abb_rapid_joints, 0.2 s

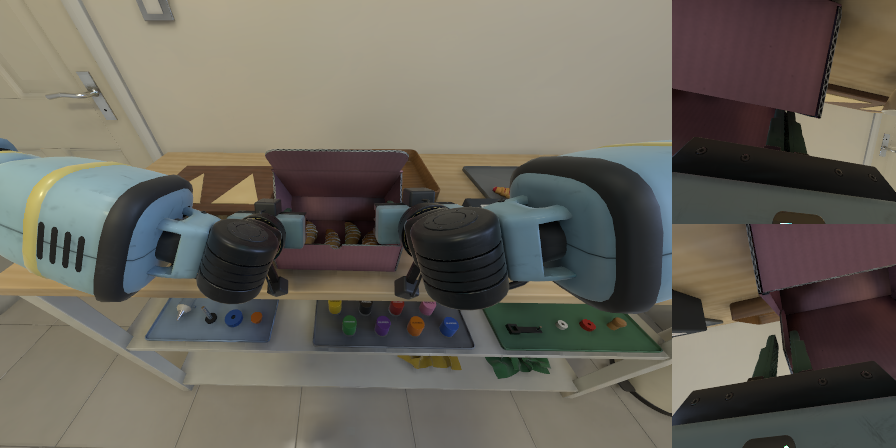R joints 151 30 -112 131 -143 84 108, 560 -104 124, 91 1 -42, -2 100 -3, 18. L joints 148 29 -119 127 -149 81 112, 581 112 88, 91 0 -42, 1 100 1, 3. Torso joints 279. Base. Head 1 41. Camera 236 1 367, 75 2 -66, 2 -100 0
T_ROB_R: MoveAbsJ [150.5,30.3,-112.3,130.5,-143.4,84.4,108.2], vmax, fine, tool0;
T_ROB_R: g_MoveTo 17.8;
T_ROB_L: MoveAbsJ [148.5,29.5,-118.5,127.3,-149.4,80.7,112.4], vmax, fine, tool0;
T_ROB_L: g_MoveTo 2.9;
Set_torso [278.7];
Set_base [0.0,0.0,0.0];
Set_head [1.3,41.3];

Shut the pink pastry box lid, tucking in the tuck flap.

T_ROB_R: MoveAbsJ [153.4,30.3,-110.5,134.5,-139.7,86.7,108.1], vmax, fine, tool0;
T_ROB_L: MoveAbsJ [148.6,29.7,-118.9,127.3,-148.8,80.1,111.7], vmax, fine, tool0;
T_ROB_L: g_MoveTo 4.4;
Set_torso [277.2];
